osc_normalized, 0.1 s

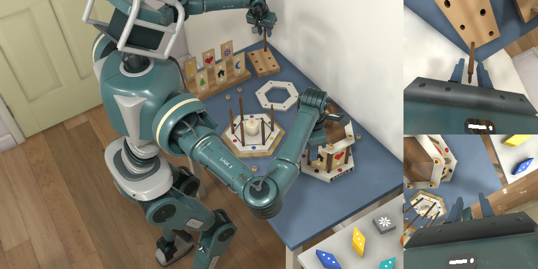R 340 -412 242, 0 0 -100, -42 -91 0, 36. L 674 252 118, 26 14 -96, -46 89 0, 29. Base. Camera -323 -1111 1413, 28 61 -74, 84 -53 -12

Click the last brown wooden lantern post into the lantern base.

[0.000, 0.000, 0.000, 0.000, 0.000, 0.000, 0.34, 0.000, -0.001, -0.008, 0.000, 0.000, 0.000, 0.47, 0.000, 0.000, 0.000]
